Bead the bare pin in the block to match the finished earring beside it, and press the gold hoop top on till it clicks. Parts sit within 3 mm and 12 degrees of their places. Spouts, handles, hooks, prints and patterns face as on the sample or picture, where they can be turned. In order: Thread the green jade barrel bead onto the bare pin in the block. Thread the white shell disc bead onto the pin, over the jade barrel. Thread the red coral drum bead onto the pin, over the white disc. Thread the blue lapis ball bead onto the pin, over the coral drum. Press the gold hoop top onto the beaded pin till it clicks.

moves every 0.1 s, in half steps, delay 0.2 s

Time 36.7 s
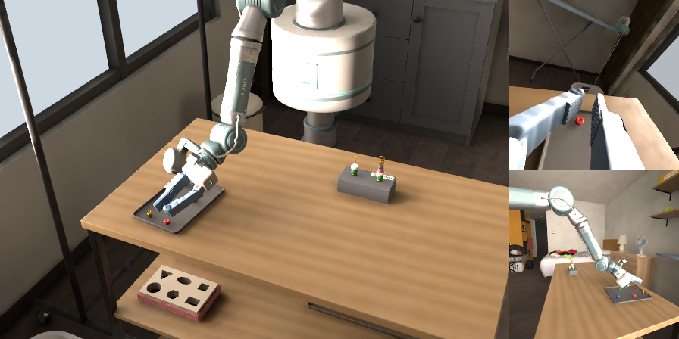C535 R434739551432542440431489571018e503634640

R501498502
R501510502
R503522500
R500530500
R501532502
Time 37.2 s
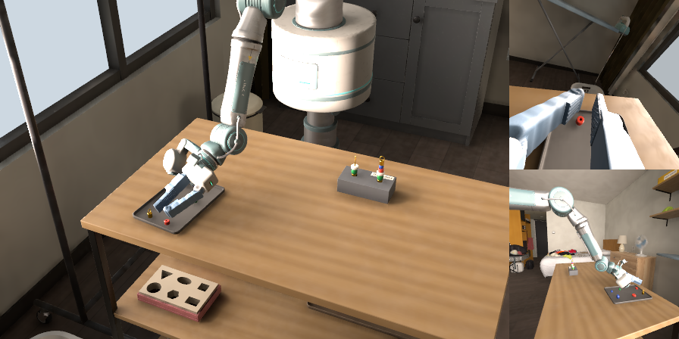C535 R434740551432542440431489571018e503636640

R501522502
R501512502
R501504502
hold
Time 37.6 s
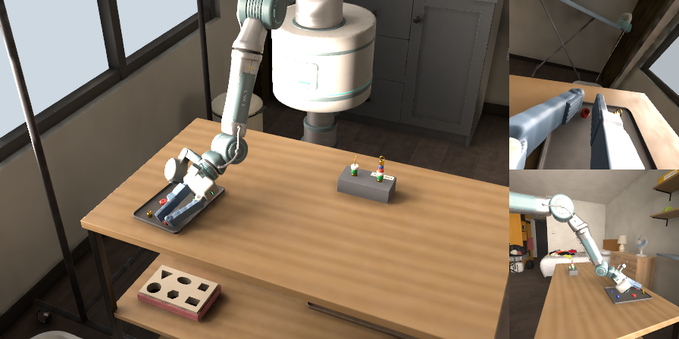C535 R434747551432541440431489571018e503642639

hold
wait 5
R501496504500500500492
hold
hold
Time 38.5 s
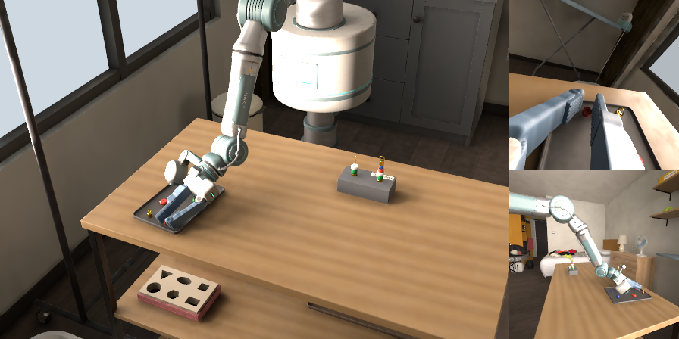C535 R434747551432542440431489571018e503642639

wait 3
R501498502500500500497
hold
hold
R503484503
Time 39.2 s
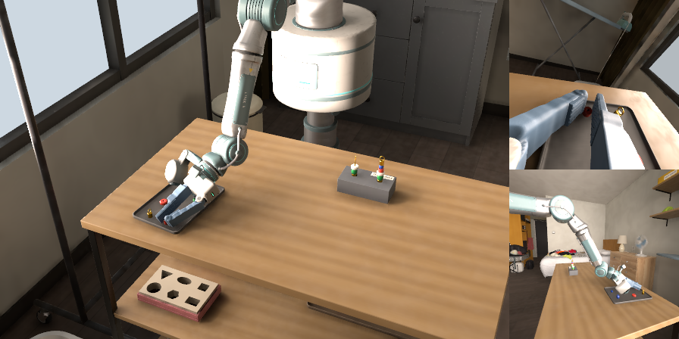C535 R434747551432542440431489571013e503642639

R510470505
R533458511
R562458521500502500500
R584464526500504500500
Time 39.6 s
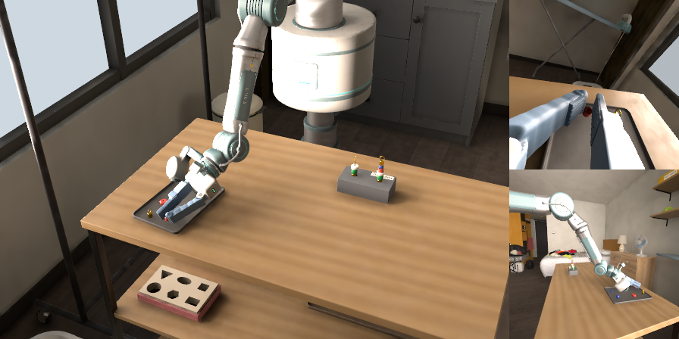C535 R440741553432542440431489571013e505636639

R597474528500504500500
R603478530500506500500
R601478531500506500500
R603476531500504500500
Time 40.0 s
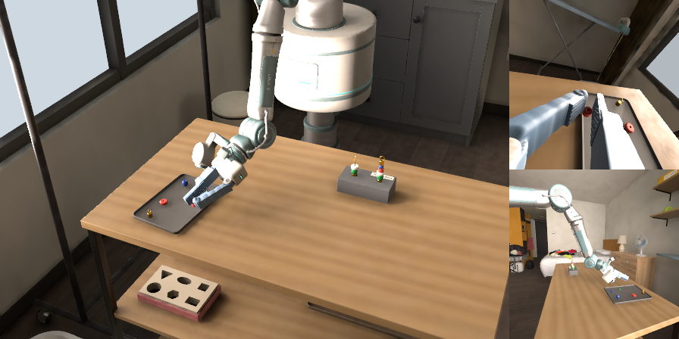C535 R458736558430542442433489573013e517624636

R602478532500504500500
R602478531500506500500
R602478530500506500500
R603478532500506500500
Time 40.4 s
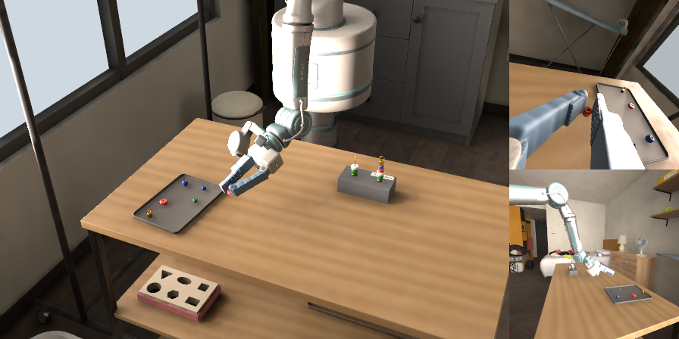C535 R483731565428542445435489576013e532616634

R601478533500506500500
R602478531
R602478531500504500500
R602478533500506500500
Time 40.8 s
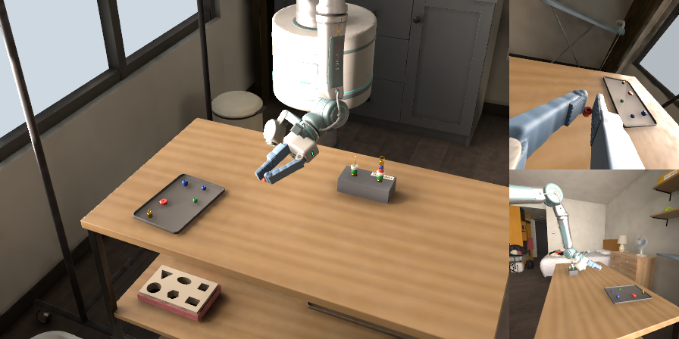C535 R503727571427542447437489577013e550610634

R602478532500506500500
R603478531500506500500
R603476530
R603478532500504500500
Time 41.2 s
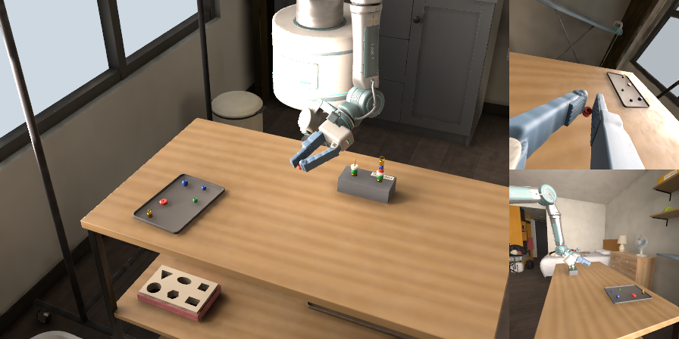C535 R528722578424542450441489580013e568605638

R601480531500506500500
R595484528
R586492526500504500500
R561502521
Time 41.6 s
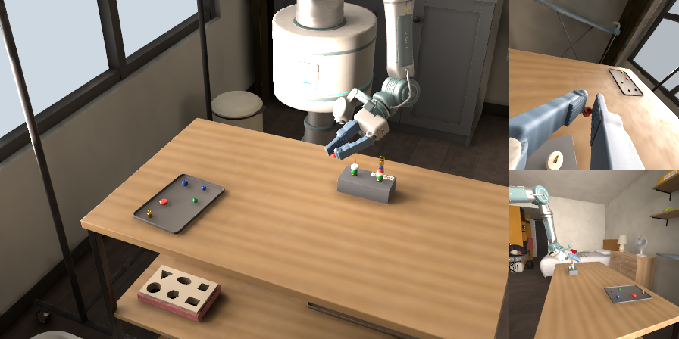C535 R547719584423542452443489581013e585603644

R537506513
R513504506
R503500503
hold
